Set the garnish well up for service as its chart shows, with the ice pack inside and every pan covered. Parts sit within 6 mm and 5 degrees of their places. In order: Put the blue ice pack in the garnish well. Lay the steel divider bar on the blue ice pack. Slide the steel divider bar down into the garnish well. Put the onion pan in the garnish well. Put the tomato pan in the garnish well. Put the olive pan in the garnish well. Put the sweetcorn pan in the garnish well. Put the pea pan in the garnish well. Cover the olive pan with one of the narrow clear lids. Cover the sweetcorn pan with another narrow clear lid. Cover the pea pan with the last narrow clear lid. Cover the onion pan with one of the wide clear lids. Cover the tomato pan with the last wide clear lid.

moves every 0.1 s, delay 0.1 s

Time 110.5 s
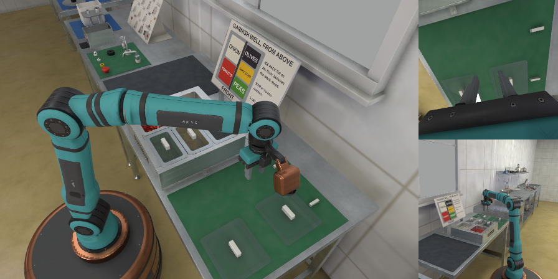C546 R539690384500600500586500551042

R554508470
R548515474
R538526479
R530535484
R519545489500500500500
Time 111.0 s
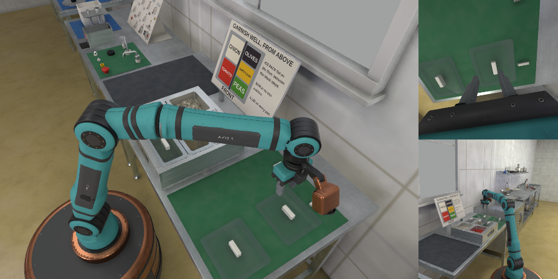C546 R561695372500600500586500552042

R511550494
R505547498
R501537500
R499521500
hold
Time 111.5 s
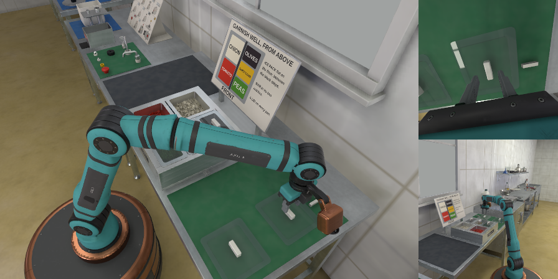C546 R567716369500600500586500552042

R499501501
hold
hold
hold
R499505500
